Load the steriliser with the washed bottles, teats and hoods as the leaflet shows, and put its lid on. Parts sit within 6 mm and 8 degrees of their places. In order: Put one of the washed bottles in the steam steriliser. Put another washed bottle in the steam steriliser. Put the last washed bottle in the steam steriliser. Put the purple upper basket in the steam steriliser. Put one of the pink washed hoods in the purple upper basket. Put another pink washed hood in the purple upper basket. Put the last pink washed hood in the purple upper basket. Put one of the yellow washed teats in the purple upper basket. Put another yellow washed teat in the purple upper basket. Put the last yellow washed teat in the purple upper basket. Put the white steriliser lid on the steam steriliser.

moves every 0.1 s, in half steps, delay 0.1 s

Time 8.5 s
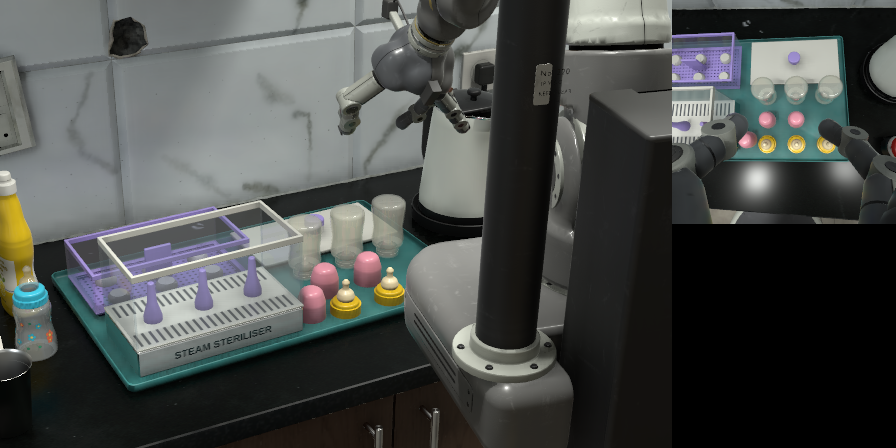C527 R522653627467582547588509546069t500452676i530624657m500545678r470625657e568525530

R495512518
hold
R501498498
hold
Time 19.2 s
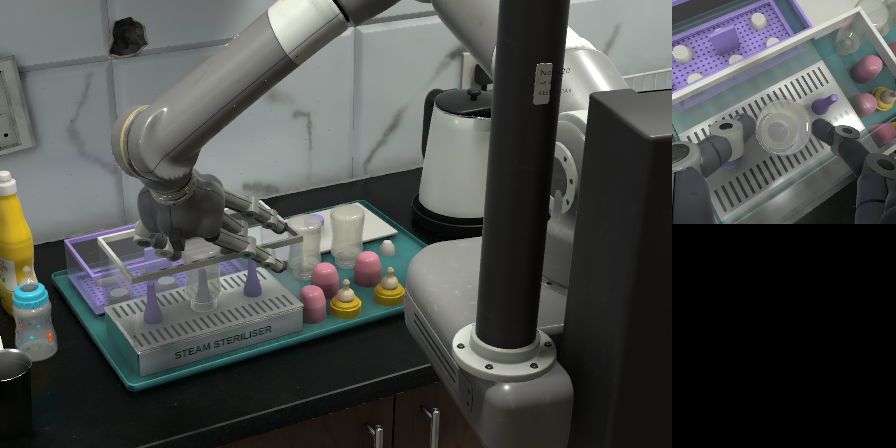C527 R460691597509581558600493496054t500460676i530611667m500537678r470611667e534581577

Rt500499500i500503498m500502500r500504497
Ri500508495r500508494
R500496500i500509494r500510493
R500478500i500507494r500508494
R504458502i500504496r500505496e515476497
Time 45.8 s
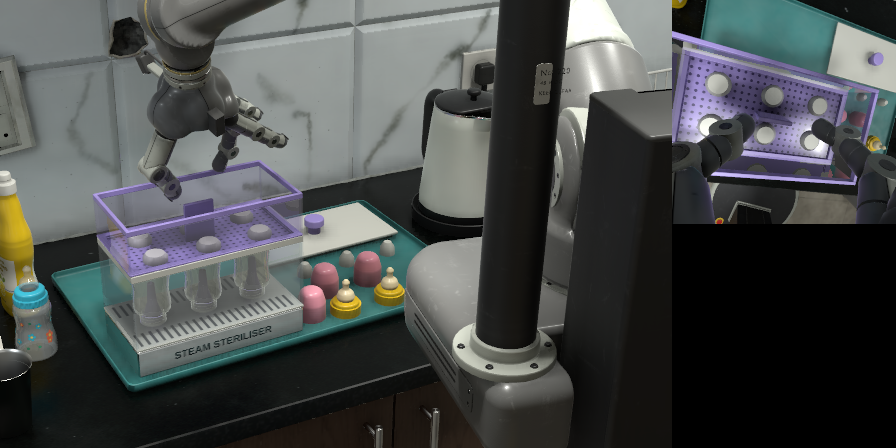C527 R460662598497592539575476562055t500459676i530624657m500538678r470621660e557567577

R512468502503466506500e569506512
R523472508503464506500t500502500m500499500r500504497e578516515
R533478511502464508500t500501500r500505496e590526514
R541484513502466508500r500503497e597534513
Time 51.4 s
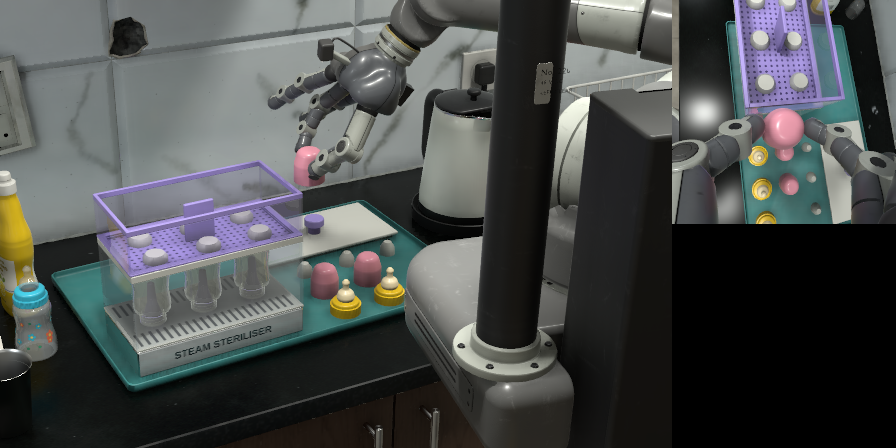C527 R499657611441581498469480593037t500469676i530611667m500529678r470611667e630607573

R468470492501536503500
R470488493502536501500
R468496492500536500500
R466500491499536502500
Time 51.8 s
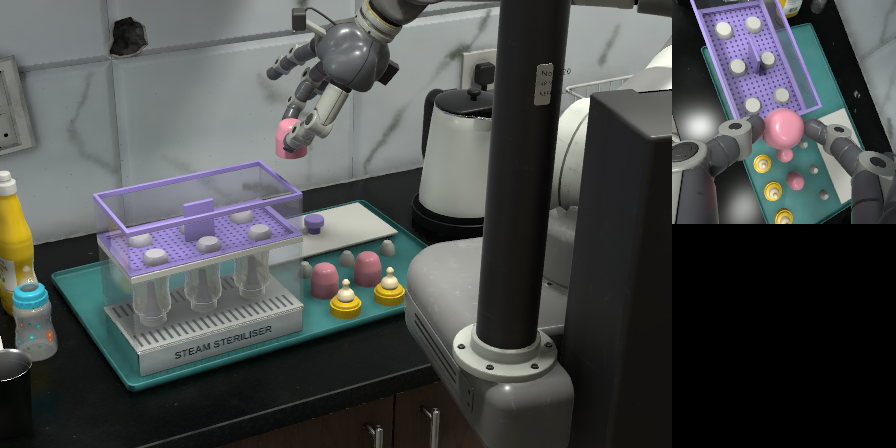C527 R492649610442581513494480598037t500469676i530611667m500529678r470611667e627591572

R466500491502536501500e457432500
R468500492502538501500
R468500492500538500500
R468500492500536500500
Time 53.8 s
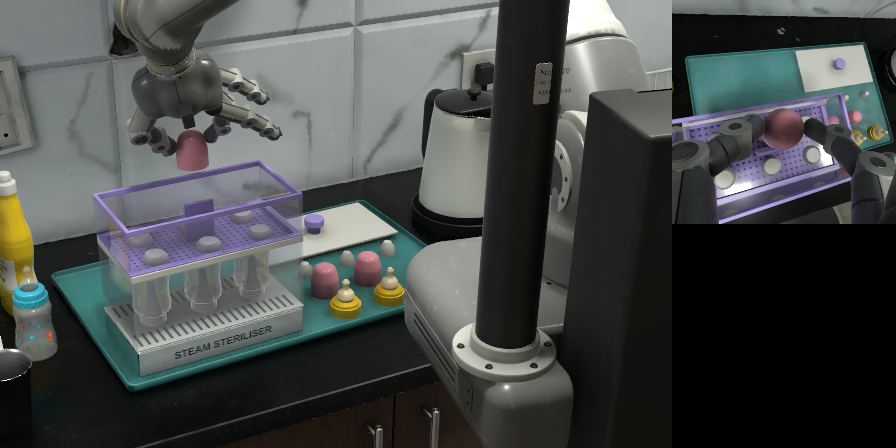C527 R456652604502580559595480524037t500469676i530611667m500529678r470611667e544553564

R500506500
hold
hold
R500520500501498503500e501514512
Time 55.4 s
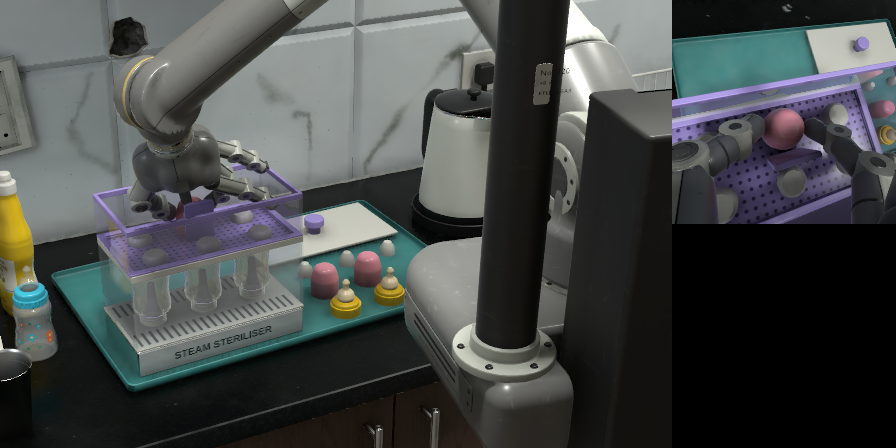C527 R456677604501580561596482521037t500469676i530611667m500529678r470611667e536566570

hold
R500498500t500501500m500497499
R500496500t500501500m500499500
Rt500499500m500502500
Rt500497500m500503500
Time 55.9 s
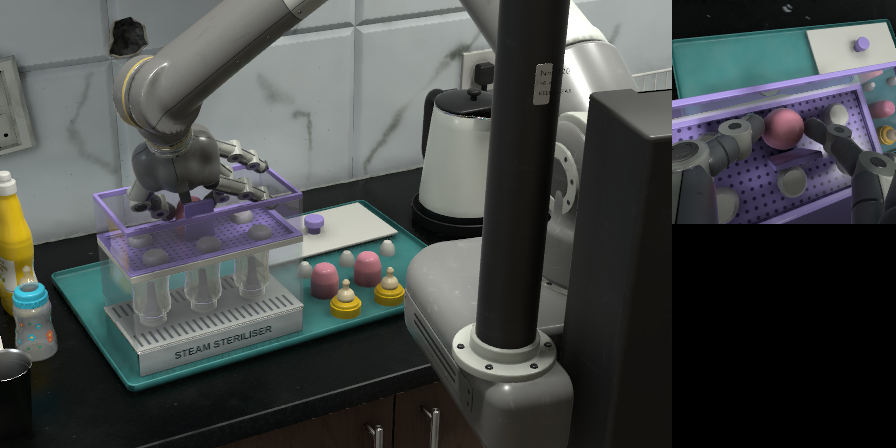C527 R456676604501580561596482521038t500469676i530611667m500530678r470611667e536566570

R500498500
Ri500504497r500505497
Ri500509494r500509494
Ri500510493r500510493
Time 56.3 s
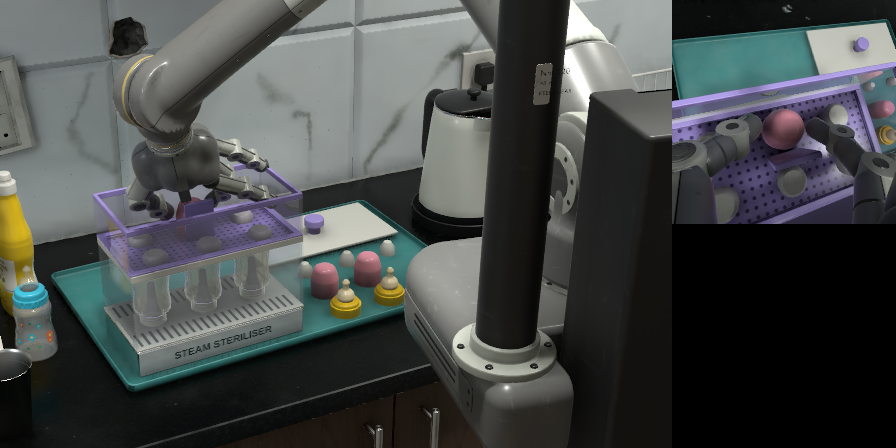C527 R456676604501580561596482521043t500466676i530613666m500532678r470614666e536566570

R503496499i500508494r500508494
R503478499i500504496r500505496
R500454500i500503497
R502436501497490501500i500502498e537466495
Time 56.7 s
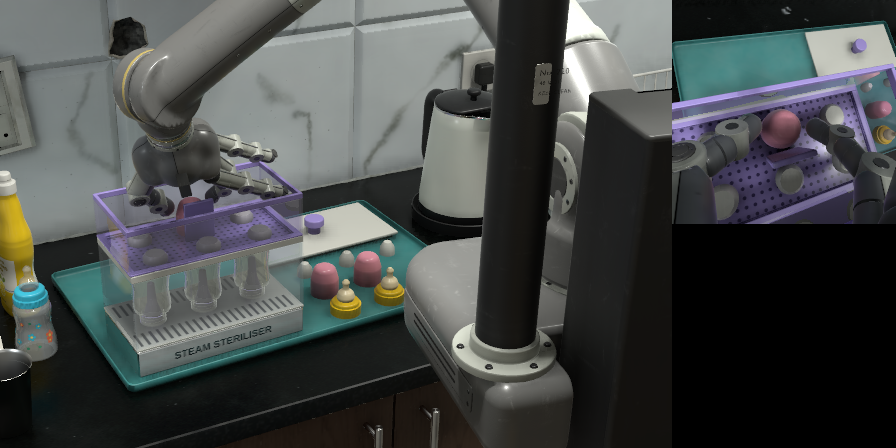C527 R456673604501580561596482521043t500466676i530622660m500532678r470623658e537565569

R507426504493480501500i500505496r500501499e564464500
R519422510488474501500e585462502
R528426515487468500500i500502498e599468505
R539438521487466500500e608480510
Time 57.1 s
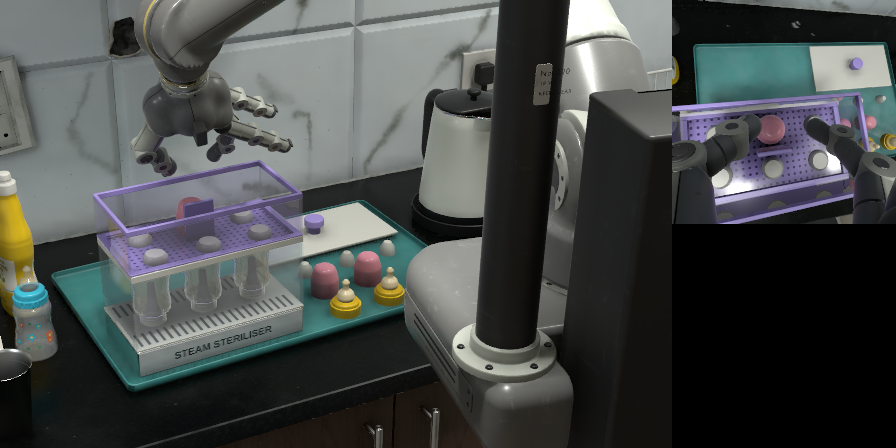C527 R457659604494582556592484534043t500466676i530624657m500532678r470624658e550556568

R547454527487466500500t500496500m500504500e610498515
R556470532487464500500t500495500e612514519
R564482537488464498500t500496500e611528521
R574494540486466497500e610542523
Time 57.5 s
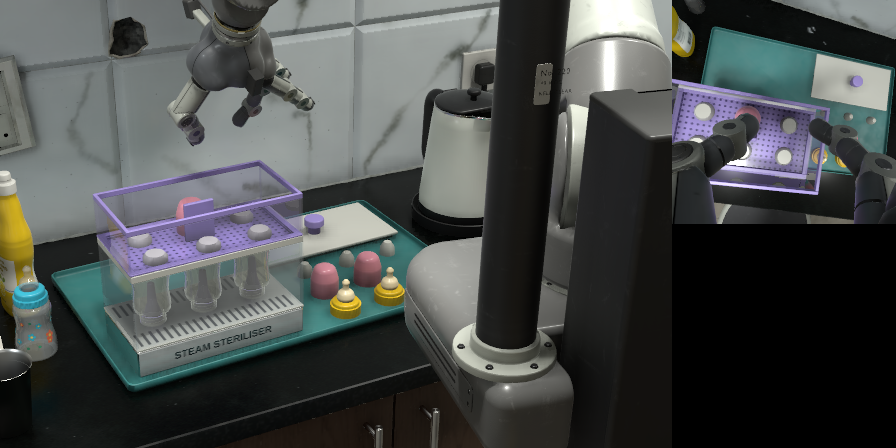C527 R469648610479588543578488562050t500463676i530624657m500535678r470624657e573555571

R578506541486466497500e606556522
R582524546488466496500e600568521
R582540546489466494500e587576519
R576560540489470494500e569580519
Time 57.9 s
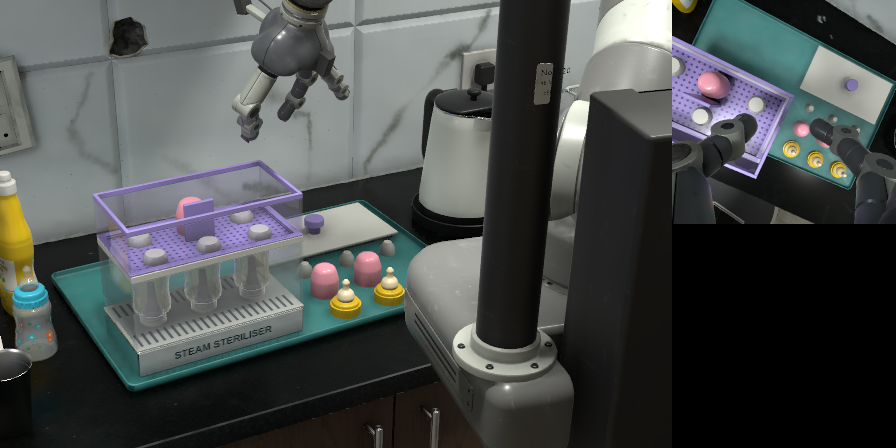C527 R484649618473591530561491579051t500461676i530624657m500536678r470624657e597566576

R565576535491474495500e554580518
R551590527494480494500e538578518
R539598521496484495500
R528604515497488496500
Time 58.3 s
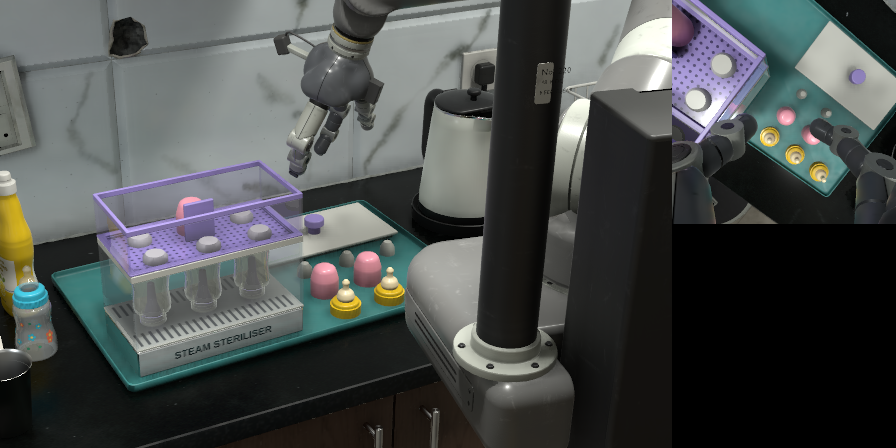C527 R499668626472594518542495591051t500461676i530624657m500536678r470624657e609584580

R521606511499492497500e509568514
R514604508e505566512
R507598504500498500500e499562511
R504578502e495552509
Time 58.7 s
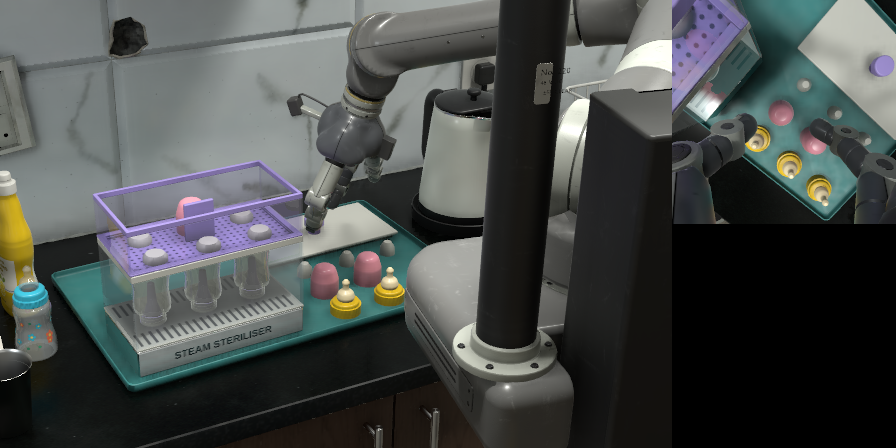C527 R504691628472595515536496593051t500461676i530624657m500536678r470624657e612600583

R502554501
R501528498
hold
hold
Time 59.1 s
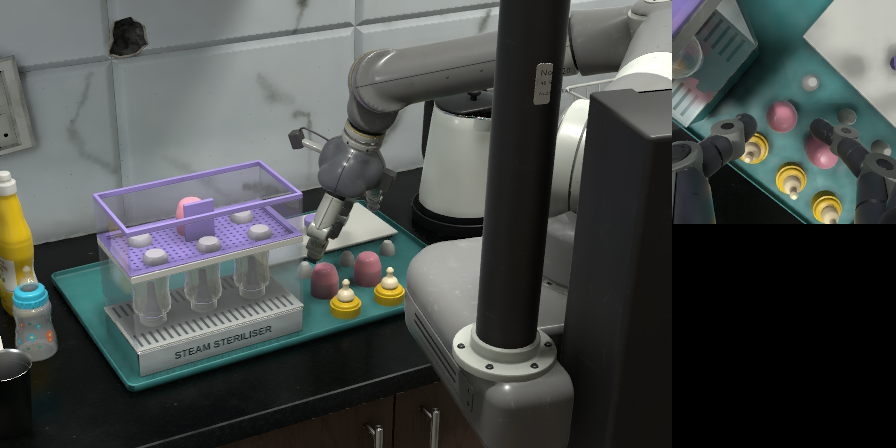C527 R504702628472595514536496593051t500461676i530624657m500536678r470624657e611608584

hold
R502516501
R502532501
R499540502498500499500
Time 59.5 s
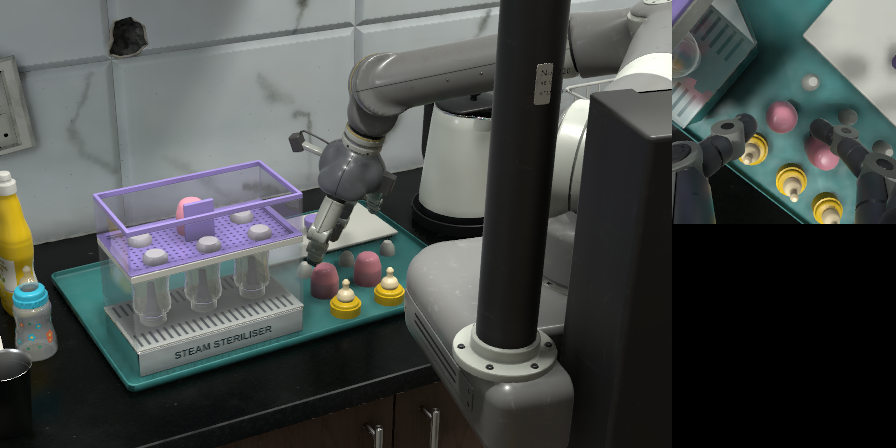C527 R504704628472595515536496593051t500461676i530624657m500536678r470624657e611608584

R499540502t500505500m500495500
R498536499m500494500e496530503
R500530500t500506500m500494500
R500518500t500506500m500494500
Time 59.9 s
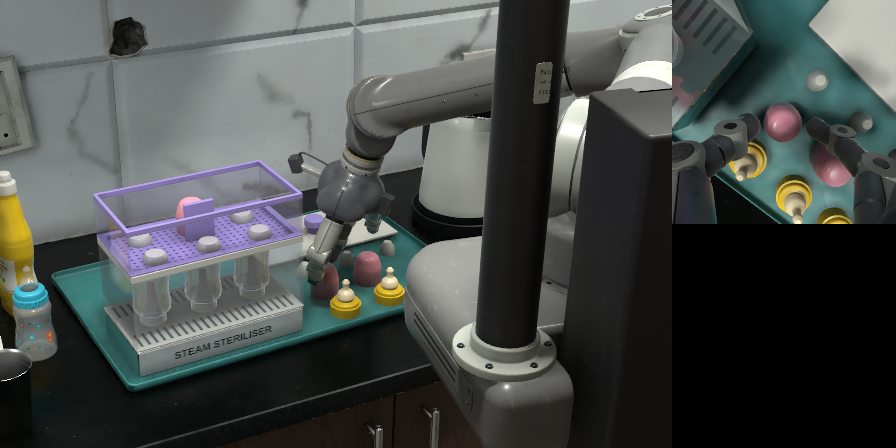C527 R504712629473595514536497593045t500464676i530624657m500532678r470624657e610614585

Rt500506500m500494500
Rt500506500m500494500
Rt500501499m500498499
Rt500503499i500497503m500495498r500498502
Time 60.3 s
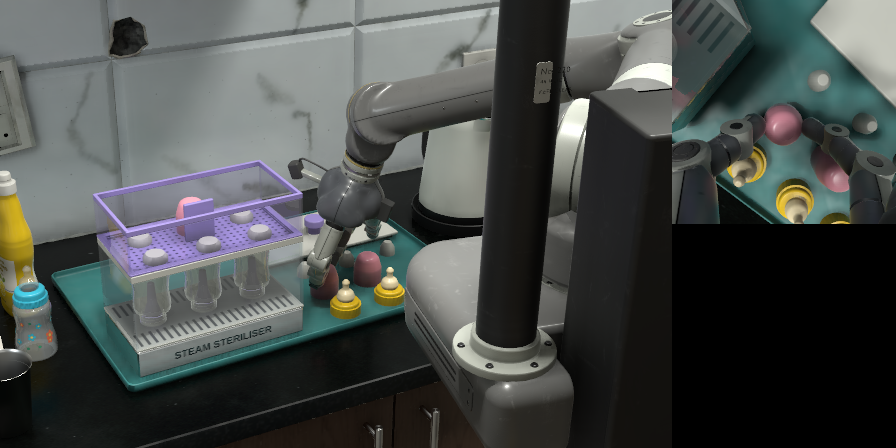C527 R504714629473595514536497593034t500470676i530624657m500527679r470624657e609616585

Ri500494505r500495504
R500496500t500504499i500494505m500494498r500495505
R500476500i500495504m500495499r500495504
R500452500i500495504r500494505
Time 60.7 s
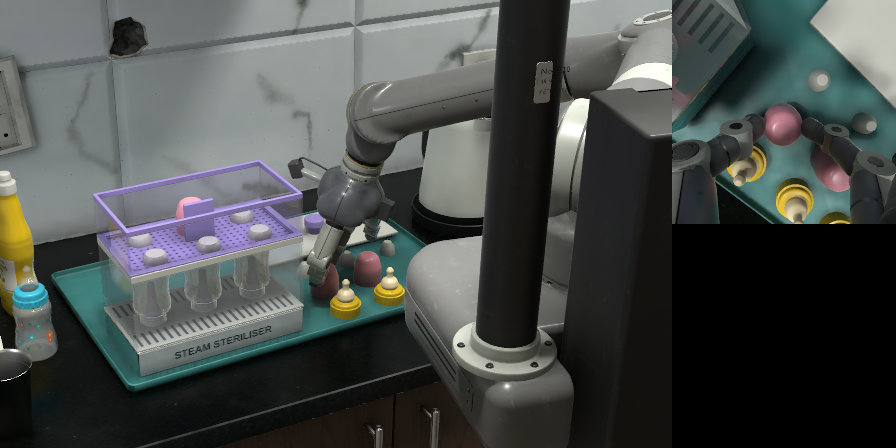C527 R504713629473595514536497593033t500470676i530619662m500526678r470620661e609615585

R500426500e510456494
R498408499e506448494
R495400497i500498501r500499500e505438491
R491398495e500436491
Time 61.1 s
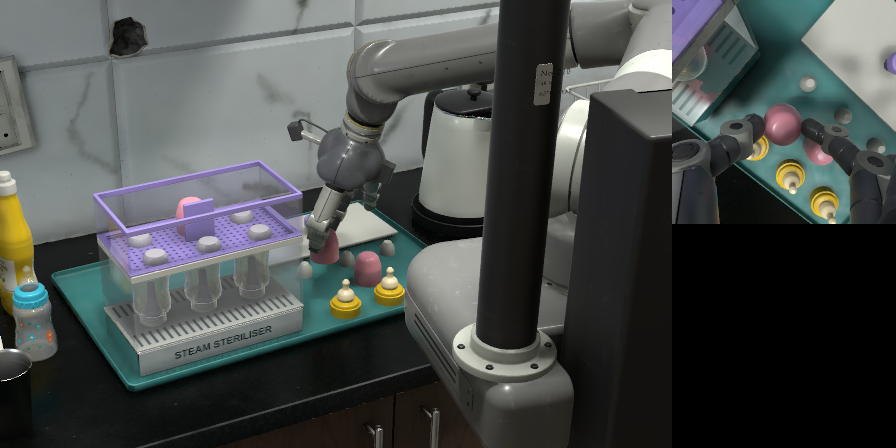C527 R503696629472595515536496593033t500470676i530614666m500527678r470614666e611606584

R486398492497500501500i500498501r500499500e496440491
R482398491497502501500i500497502r500497502e491442491
R477402488
R470404484497502501500
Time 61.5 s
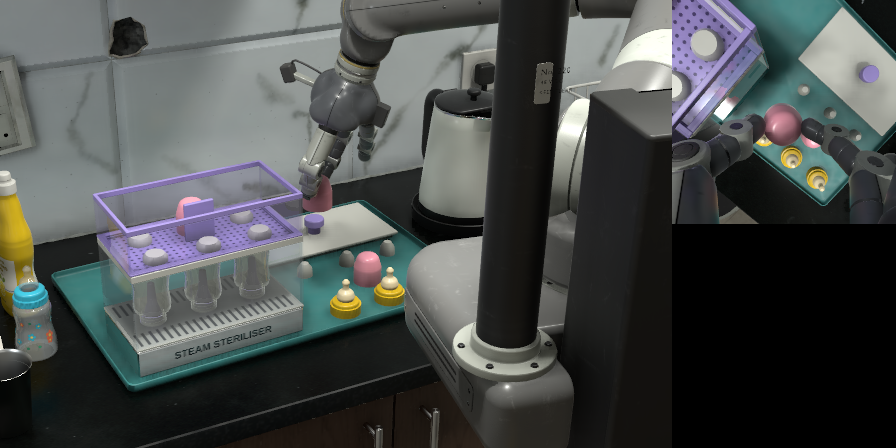C527 R500673627472595514537497593033t500470676i530611667m500527678r470612667e611592582

R462408482496504503500
R453412477496506503500e467450494
R439424470496508503500e456456497
R428440464496508503500e446460499
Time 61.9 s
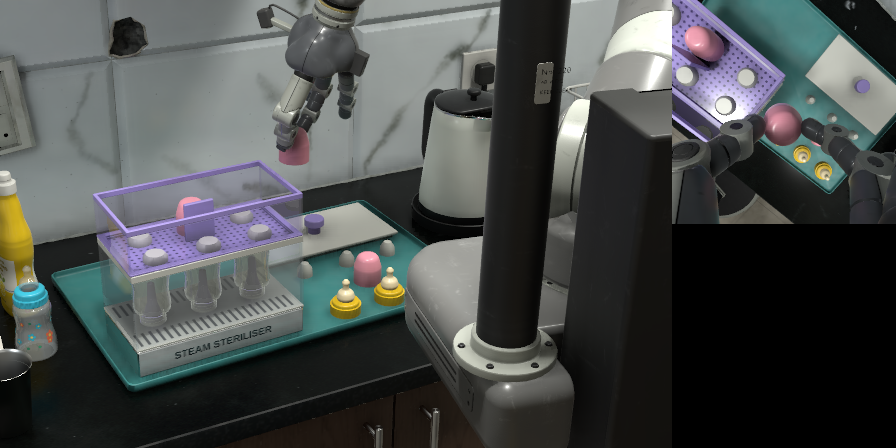C527 R491653622471595513541500591033t500470676i530610668m500527678r470611668e605580580

R419460457495508504500e440468502
R414476454495510504500e436476505
R412492453497510505500
R410504452496510507500
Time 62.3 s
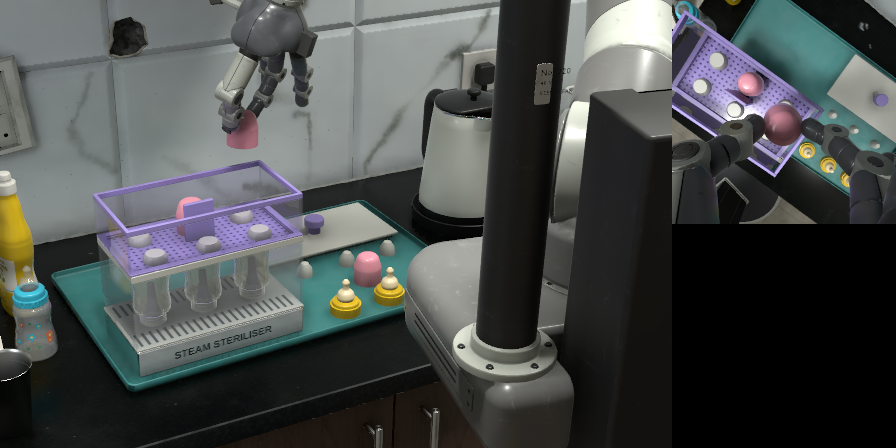C527 R473645612469594513547504588033t500470676i530610668m500527678r470611668e592572580

R410508452496510507500
R412510453497510505500
R414514454497510505500e428502503
R421518458498510508500e436508502
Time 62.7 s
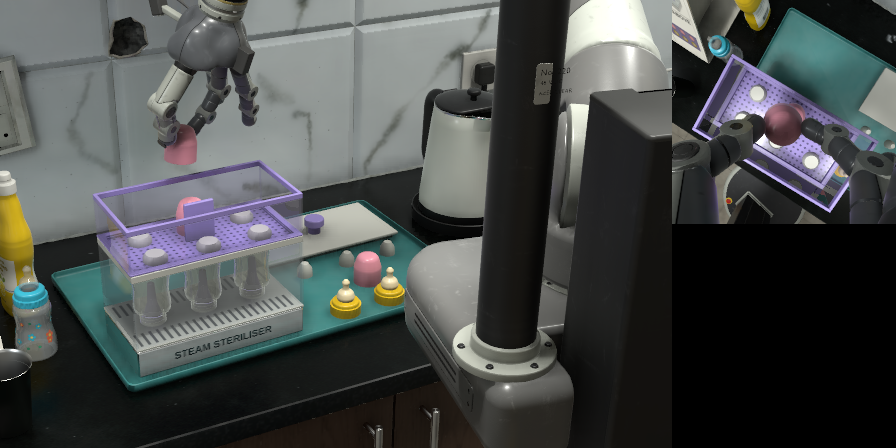C527 R455647603467594512553508584033t500470676i530610668m500527678r470611668e575569580

R444524470499508506500e453506500
R465522481e470508502
R486514492501502503500
hold
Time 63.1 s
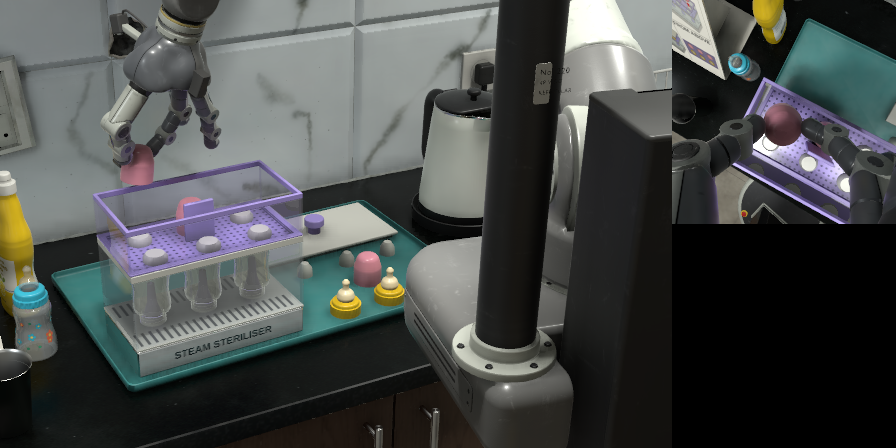C527 R442652596465593513557510581033t500470676i530610668m500527678r470611668e563571581

R502500501
hold
R500504500
R500522500
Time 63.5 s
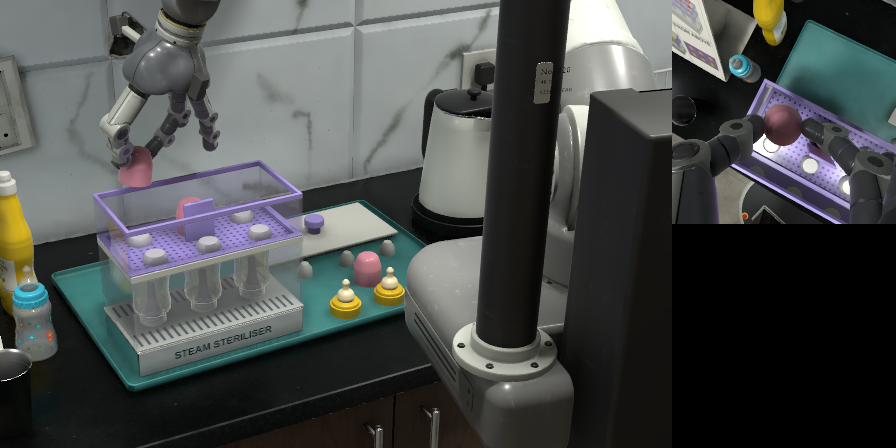C527 R441652596464592513558511581033t500470676i530610668m500527678r470611668e563571581

R500544500498500499500
R500560500
R497564501
R500556500
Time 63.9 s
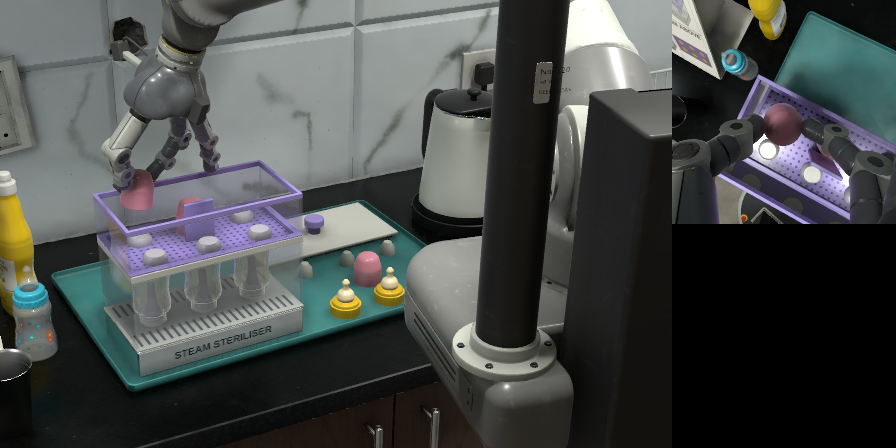C527 R441663596465593513558511581033t500470676i530610668m500527678r470611668e562575582

R501542498e497526510
R501530498
R500520500
R500518500
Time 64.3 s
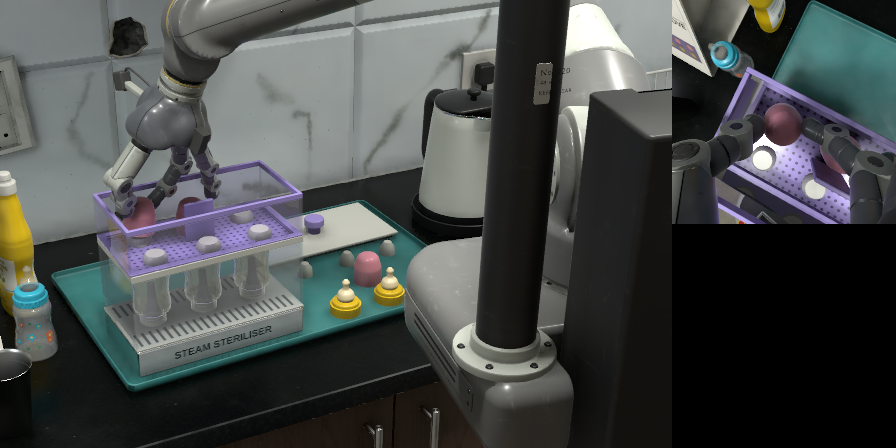C527 R441671596465593513558511581033t500470676i530610668m500527678r470611668e561580584

R502518501
R502510501
hold
hold
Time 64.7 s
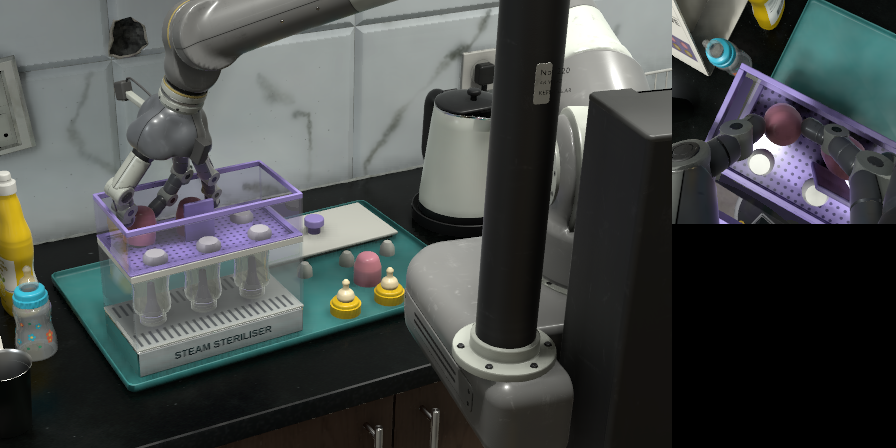C527 R441675596465593513558511581033t500470676i530610668m500527678r470611668e560582585

hold
Rt500503499m500496499
R500498500t500501500m500499500
R500496500t500499500m500501500
Rt500497500m500502500
Rt500496500m500503500
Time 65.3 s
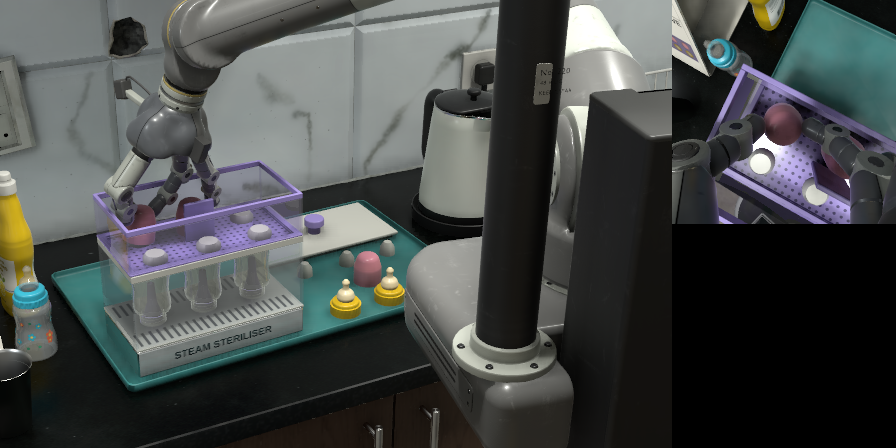C527 R441674596465593513558511581035t500469676i530610668m500528679r470611668e560582585

hold
Rt500499500i500506496m500503500r500506496
Ri500510493r500510493
R500496500i500511492m500501500r500510492
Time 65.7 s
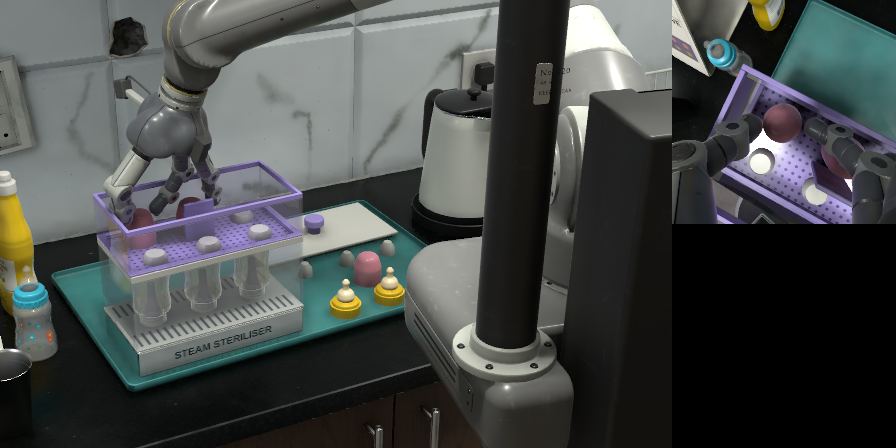C527 R441674596465593513558511581041t500466676i530613666m500531679r470614665e560582585

R500476500i500508494r500507494
R504454502i500505496r500505496
R514442508501500498500
R530438516502498496500t500496500m500503500
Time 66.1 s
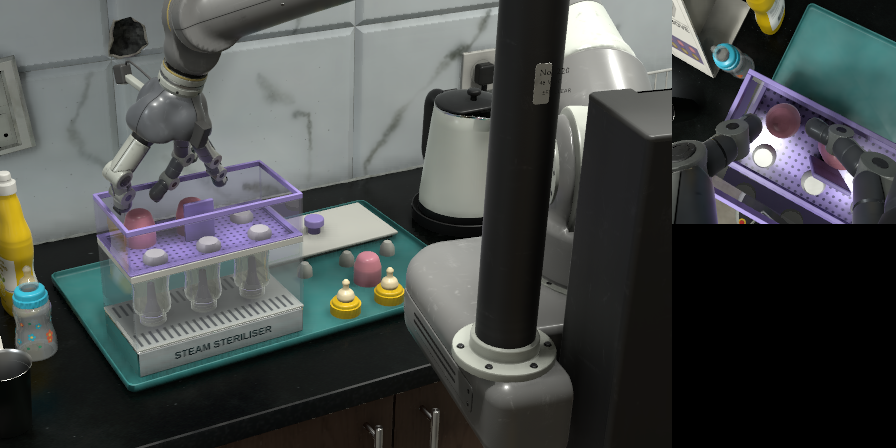C527 R442667596465593513558511581042t500466676i530624658m500532679r470624658e561579584

R559452529506494494500t500494500i500501498m500506500e553478494
R583468544506492492500
R595484551506490492500i500504497
R597492552509490491500
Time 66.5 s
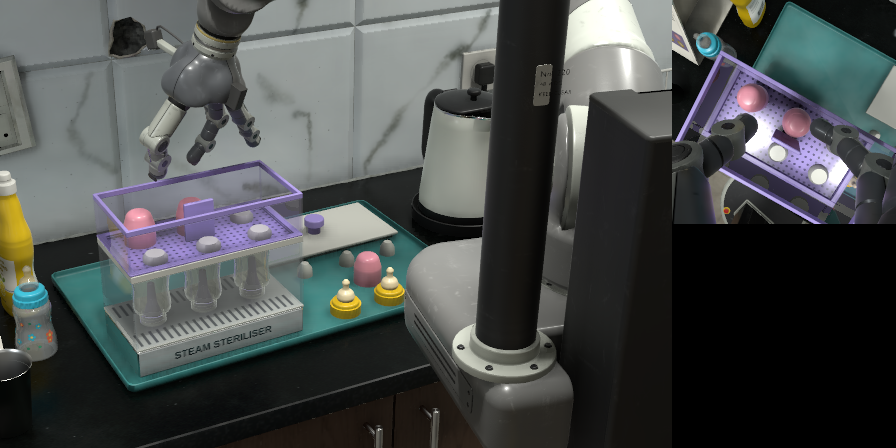C527 R456658604468593516555505584052t500462676i530621661m500537679r470624657e572573582

R595500551509490491500i500504497e574498494
R595502551509492491500i500501499e572504493
R597506552509492491500e571504490
R598508550509492491500e568506487
